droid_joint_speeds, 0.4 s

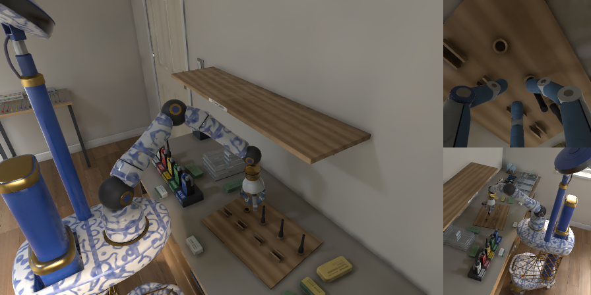R joints -23 52 -51 97 52 52 14, 564 -105 105, 9 -1 -100, 46 -89 5, 30, tips 0 -23 147, 20 11 146, -20 12 147. Torso joints 527. Base. Camera -4 -787 915, 44 73 -51, 85 -53 -2

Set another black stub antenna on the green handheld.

[0.21, 0.35, 0.04, -0.37, 0.05, 0.18, 0.18, 0.79, 0.000, 0.000, 0.000, 0.000, 0.000, 0.000, 0.000, 0.000, 0.000, 0.000, 0.000, 0.000, 0.000]
